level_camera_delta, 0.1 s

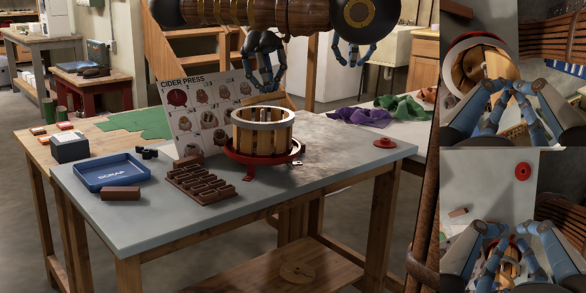R 451 276 1556, 0 100 1, -20 1 -98, 31, tips 0 -25 179, 25 0 178, 0 25 179, -25 0 179. L 152 322 1386, 21 92 -32, 94 -28 -20, 10, tips 0 14 179, 15 0 179, 0 -16 179, -16 0 179. Camera 605, 0 35 94, 100 1 0

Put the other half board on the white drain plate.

R500500500500500500499t500499501i500500500m500500500r500500500 L507517504498493501490t500491496i488499493m500514492r512502493
